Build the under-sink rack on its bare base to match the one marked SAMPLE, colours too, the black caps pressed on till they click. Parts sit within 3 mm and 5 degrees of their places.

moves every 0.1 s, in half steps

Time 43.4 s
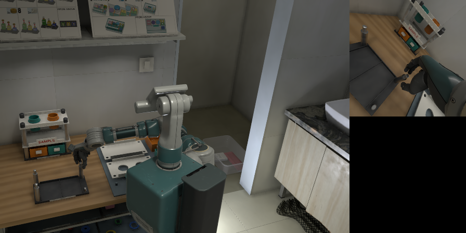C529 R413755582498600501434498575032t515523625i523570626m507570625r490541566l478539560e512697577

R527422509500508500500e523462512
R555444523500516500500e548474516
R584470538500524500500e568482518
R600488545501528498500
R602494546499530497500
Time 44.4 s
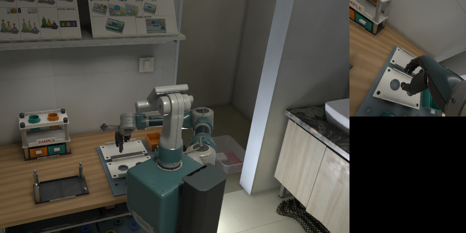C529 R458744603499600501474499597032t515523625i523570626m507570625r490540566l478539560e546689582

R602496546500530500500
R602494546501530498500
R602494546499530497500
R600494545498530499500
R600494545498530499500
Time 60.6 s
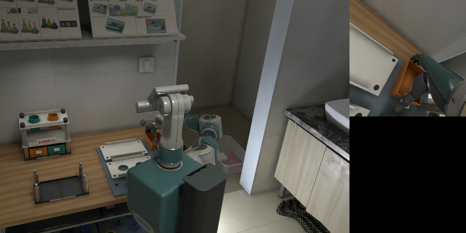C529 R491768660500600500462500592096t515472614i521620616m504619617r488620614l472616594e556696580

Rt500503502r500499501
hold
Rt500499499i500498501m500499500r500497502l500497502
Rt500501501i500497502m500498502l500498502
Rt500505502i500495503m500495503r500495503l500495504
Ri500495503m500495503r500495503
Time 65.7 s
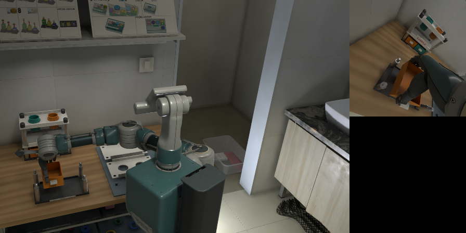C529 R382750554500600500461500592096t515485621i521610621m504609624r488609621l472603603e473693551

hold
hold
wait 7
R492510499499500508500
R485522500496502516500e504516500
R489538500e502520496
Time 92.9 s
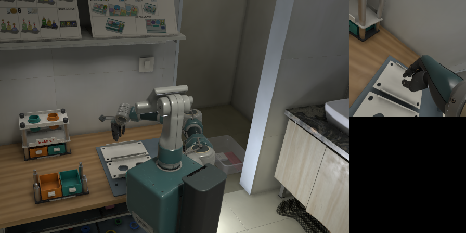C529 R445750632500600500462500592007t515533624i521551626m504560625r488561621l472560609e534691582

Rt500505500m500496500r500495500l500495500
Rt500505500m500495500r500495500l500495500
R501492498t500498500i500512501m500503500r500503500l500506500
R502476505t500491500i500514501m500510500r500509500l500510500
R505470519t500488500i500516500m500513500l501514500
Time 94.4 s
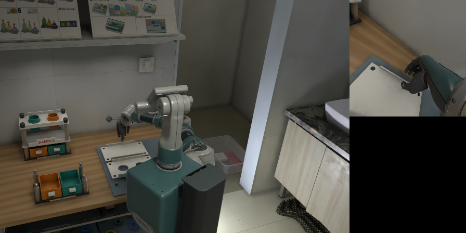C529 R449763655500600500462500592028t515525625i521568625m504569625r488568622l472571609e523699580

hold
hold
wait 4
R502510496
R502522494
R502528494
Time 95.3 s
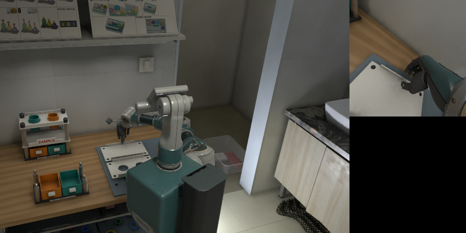C529 R450766655500600500462500592028t515525625i521568625m504569625r488568622l472571609e522700579

R502524496
R502524496
R500522496
R500512496
hold
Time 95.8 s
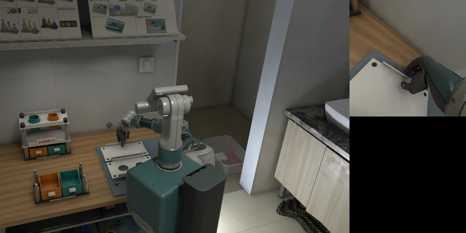C529 R450771655500600500462500592028t515525625i521568625m504569625r488568622l472571609e521703578

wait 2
R502498496
Rt500504500i500497500m500497500r500497500l500497500e494496499
Rt500506500i500495500m500495500r500495500l500495500
Ri500495500l501494500
Rt500505500i500495500m500495500r500495500l501494500
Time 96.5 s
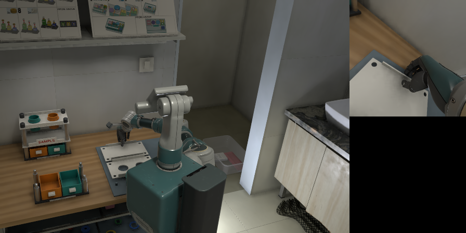C529 R450771655500600500462500592018t515531625i521563625m504564625r488564622l472566609e521702579

Rt500505500i500495500m500495500r500495500l500494500
Rt500505500i500495500m500495500r500495500l500494500
Rt500505500i500495500m500495500r500495500l500494500
Rt500505500i500494500m500495500r500495500l500494500
Rt500505500i500494500m500495500r500495500l500494500
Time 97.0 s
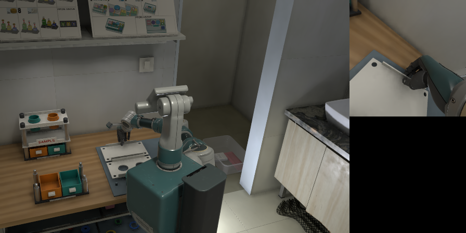C529 R450771655500600500462500592003t515538625i521556626m504556625r488556622l472556610e521702579

Rt500506500i500498500m500495500r500495500
Rt500502499i500497499m500499499r500495500l500497500
Rt501510496i500494497m500498498r500498499l500497500
Rt501517493i499490496m500497498r500497498
Rt502522491i499489496m500495498r500497498
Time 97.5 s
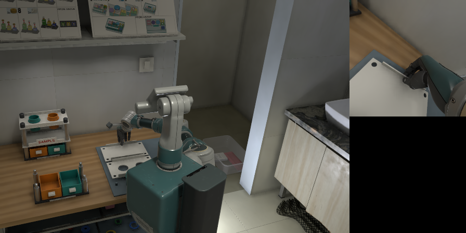C529 R450771655500600500462500592000t515539624i521553625m504554625r487553622l472551610e521702579

hold
R499498502m500496498
R497498507
R493496510
R493496510
hold
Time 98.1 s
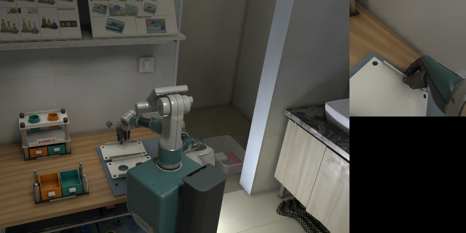C529 R449771657500600500462500592000t515540624i521554626m504554625r487553621l472551610e516703577

hold
R502496496
hold
hold
hold
hold
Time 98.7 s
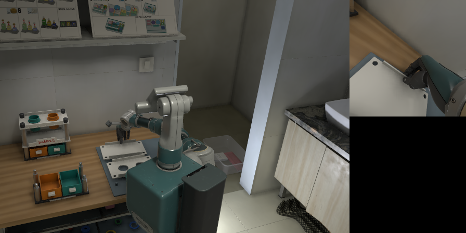C529 R448771658500600500462500592000t515540624i521554626m504554625r487553621l472551610e515703577

hold
R501496492
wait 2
Ri499488495
hold
Rt501510497i499494498m500498500r500499499
R502496494t500501500i500501500m500500501r500501500
Rt500499500m500501500l500501500
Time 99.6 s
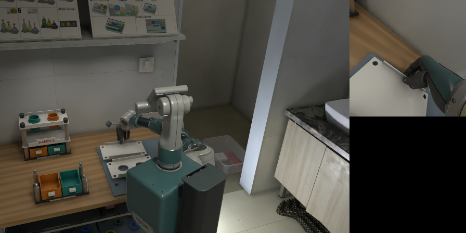C529 R448771657500600500462500592000t515539625i521554626m504554626r487553621l472551610e516703577

Rt500499500i500502500m500502499r500502500l500502500
Rt500498499i500502500m500503499r500503500l500503500
Rt500498500i500503500m500503500r500503500l500504500
Rt500492500i500508500m500508501r500509500l500511500
Rt500490500i500511499m500510500r500512500l500515500
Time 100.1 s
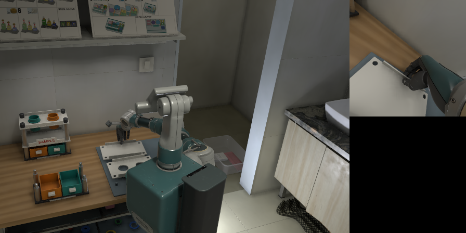C529 R449771657500600500462500592010t515535625i521559626m504559625r487558621l472557610e516703577

Rm500508500
Ri500504500l501508500
hold
hold
R502490496
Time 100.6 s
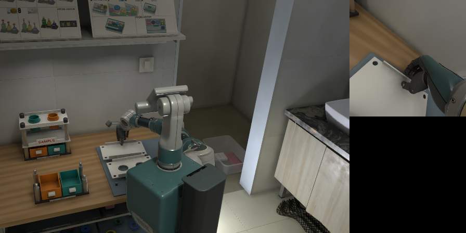C529 R449771657500600500462500592025t515527624i521567626m504567625r487568621l473570610e516703577

R502474496
R504466486
R510470467
R516482448
R520492437
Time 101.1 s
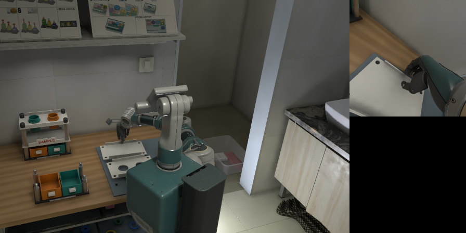C529 R450765652500600500462500592026t515527624i521567626m504567625r487568621l473570610e525700580

R518498438e556492506
R516502448e540492504
R509500465
hold
hold
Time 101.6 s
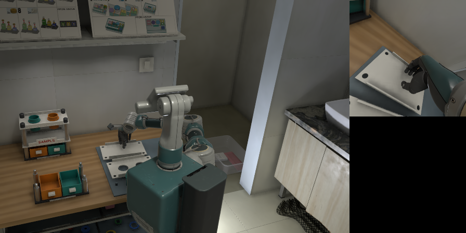C529 R453766642500600500462500592026t515527624i521567626m504567625r487568621l473570610e535698581

hold
hold
hold
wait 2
R500498500
hold
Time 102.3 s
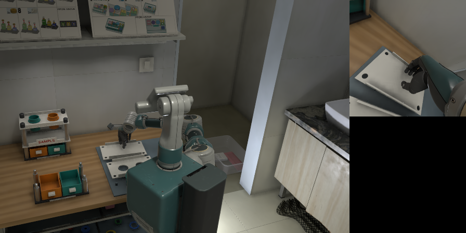C529 R453766642500600500462500592026t515527624i521567626m504567625r487568621l473570610e535698581

R499498497
hold
Rt500497500i500503500m500503500r500503500l500502500
Rt500491500i500508500m500509500r500508500l500508500
Rt500486500i500513500m500514500r501512500l500513500
Rt500483500i500516500m500516500r501514500l500516499
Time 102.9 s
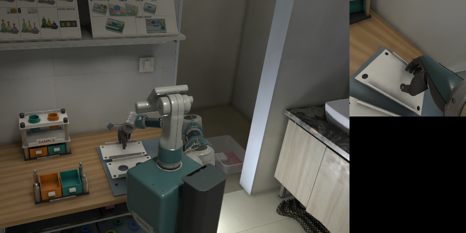C529 R453766642500600500462500592047t515516624i521578626m504578625r488578621l473581610e535698581

Rt500483500i500517500m500517500r500516500l500515498
Rt500482500i500518500m500517500r500517500l500514496
Rt500483499i500516499m500517500r500518500l499513494
Rt500483497i500516497m500517499r500518498l500510495
Rt500484494i500516494m500517495r500517495l500511493
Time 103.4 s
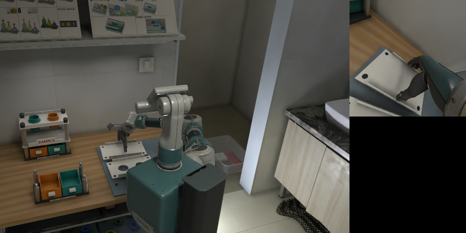C529 R453766642500600500462500592096t515488623i521606624m504606625r488606621l473601604e535698581

Rt500484492i500517490m500516491r500512494l500514490
Rt501483490i500516489m500514491r500517489l499516488
Rt499484488i500513490m500512491r500518487l497517485
Rt500489491i500511491m500512491
Rt500495495
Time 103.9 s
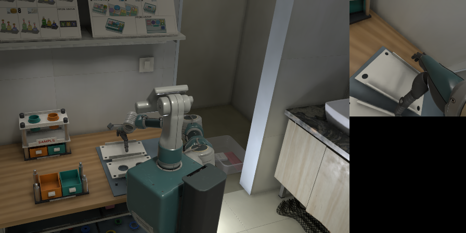C529 R453766642500600500462500592096t515465608i521628609m504628610r488630605l470621588e535698581

Rt500498497l499504495
Rt500502501i500499501m500499501r500498501l500500501
R500506496500504500500i500499500m500499500r500495504
R496514494502510501500t500506505i500498502m500498501
R494522493500510500500t500502502i500497503m500497503r500498502
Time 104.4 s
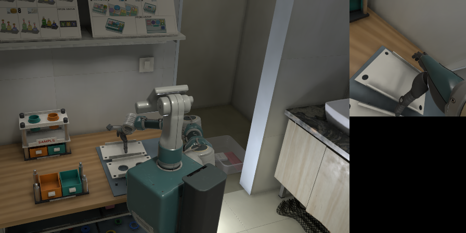C529 R453768642500600500466500594096t515468610i521628609m504628609r488626608l470621588e534699581

R497524497500506500500t500501501i500499501m500499501r500499501
R501526498t500498498i500499500l500502498
R502526496t500501500i500498501m500499500l500501500
R500518496t500506504i500495503m500497502
Rt500512508i500493505m500495503
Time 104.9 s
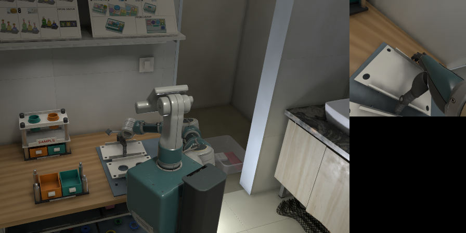C529 R452774642500600500467500594096t515471612i521623612m504625612r488626609l470622587e532702580

Rt500512507i500494504r500496504l501496504
Rt500505503i500498502r500495504l501495505
Rt500499500i500499501m500501500r500495504
Rt500498499i500498501
Rt499499500i500497502m500500501r500499500l500499502
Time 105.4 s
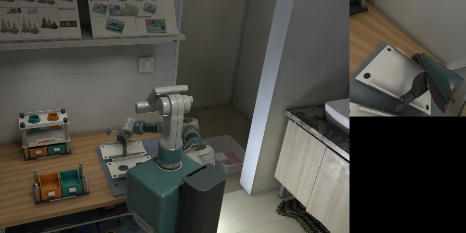C529 R452774642500600500467500594096t515472613i521622613m504624613r488621613l471617592e532702580

R502496496t500502501i500497502m500499501r500499500
R502488496t500504503i500497502m500498501
R499482497t500505503i500496502m500497501l500499501
R499480497t500506503i499496502m500497502l500499501
R500484496t500506503i500495503m500497502r500499501
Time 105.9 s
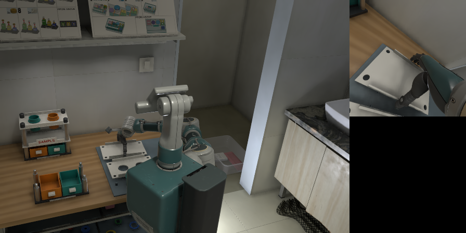C529 R453771642500600500467500594096t515477617i521618615m504620616r488621613l472614595e533701581

Rt500506503i500495503m500497502l500499501
Rt500502501i500499501m500499501l500498501
Ri500499501m500499501l500498502
Rt500501500r500499500
R499502497i500498501m500498501l500498501
R499504497t500503501m500498501l500498501
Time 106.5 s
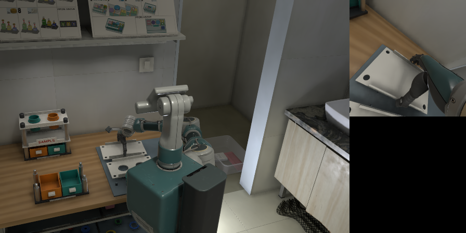C529 R452770642500600500467500594096t515479617i521616617m504618617r488619614l472611597e533701581

Ri500497501r500501500l500499501
hold
Rm500499501
Rr500499500
R502504496t498504502i500498501
Rt500502501i500499501
Rt501500500i500501500m500500499r500501500
Rt500499499i500501499m500501499r500502499l500501499
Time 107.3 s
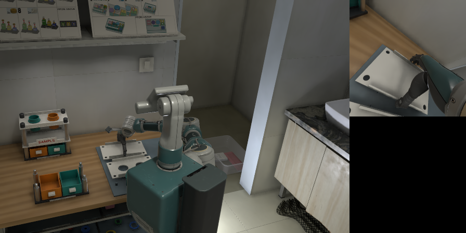C529 R452771642500600500467499594096t515478617i521617617m504618617r488620613l472610598e533701581

Rt500498498i500502498m500502498r500503498l500502498
Rt500497498i500502498m500503498r500504497l500503497
Rt498496498i500504497m500504497r500505496l500506495
Rt500492496i500507495m500505496
Rm500503498l499509492
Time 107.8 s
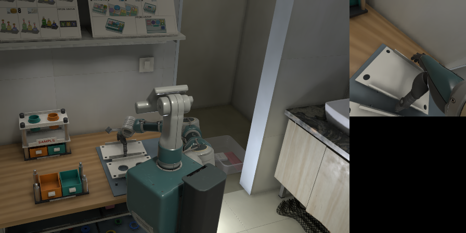C529 R453771642500600500467500594096t514471613i521624612m504624613r488625609l473613596e533701581

Rt501496497i500502499m500502499
hold
R499498497l499503496
hold
R499502497
R499506497
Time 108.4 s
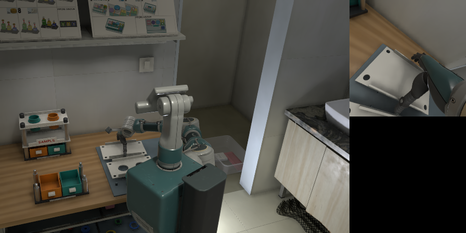C529 R452772642500600500467500594096t515468611i521624612m504625613r488626609l471619590e533701581

R501510498
R501512498
R501508498
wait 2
Rt500501501i500499501m500499501r500499501l500498502
Rt500505504i500495504m500495504r500495504l501495505
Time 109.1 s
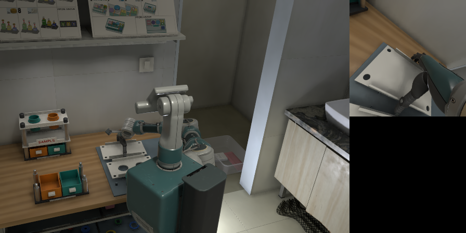C529 R452774642500600500467500594096t515469611i521624612m504625613r488626609l471618591e532702580

Rl500495505
Rt500504503i500494504m500495504r500495504l500495504
Rt500498498i500499500m500495503r500495504l500495504
Rm500495504r500495503l500496503
R502500496t500502501i500498501m501500500r500495503l500501500
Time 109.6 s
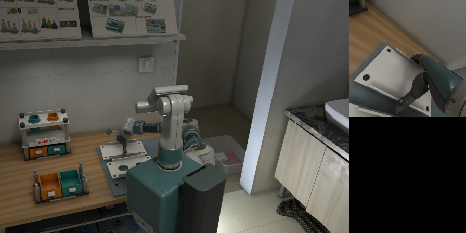C529 R452774642500600500467500594096t515469612i521620615m504618619r488618615l472610599e532702580

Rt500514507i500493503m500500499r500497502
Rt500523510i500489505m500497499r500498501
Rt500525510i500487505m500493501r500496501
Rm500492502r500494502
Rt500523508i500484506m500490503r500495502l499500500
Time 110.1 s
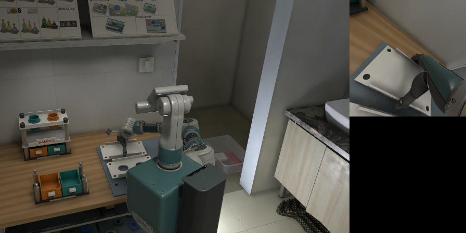C529 R452774642500600500467500594096t516476616i521618616m504618618r488618615l472610598e532702580

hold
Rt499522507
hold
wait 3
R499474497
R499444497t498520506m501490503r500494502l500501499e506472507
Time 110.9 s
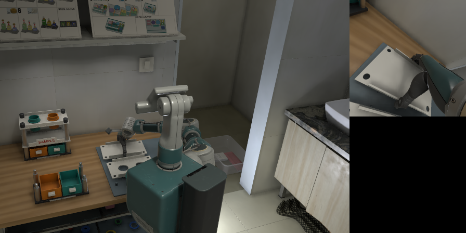C529 R452771642500600500467500594096t516477617i521618616m504618618r488618615l472608600e532702580

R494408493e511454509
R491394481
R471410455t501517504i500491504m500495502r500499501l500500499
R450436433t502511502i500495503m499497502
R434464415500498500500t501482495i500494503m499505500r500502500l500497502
